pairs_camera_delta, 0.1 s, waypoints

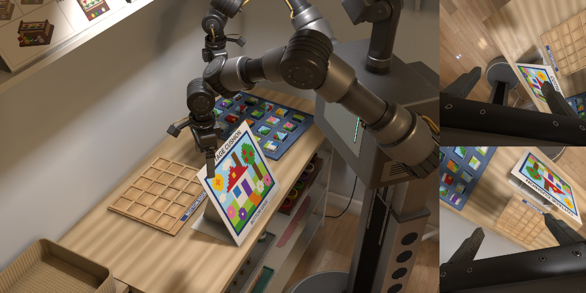R -8 -230 1733, 3 79 61, 29 58 -76, 110. L -41 38 1411, 3 79 61, -29 -58 76, 110. Base. Camera 1330, -3 -79 -61

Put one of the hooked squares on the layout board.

R: position x=+0 y=-4 z=+22 | L: position x=-1 y=+0 z=+0 | base forward=+0 left=+0 turn_left=-0.1
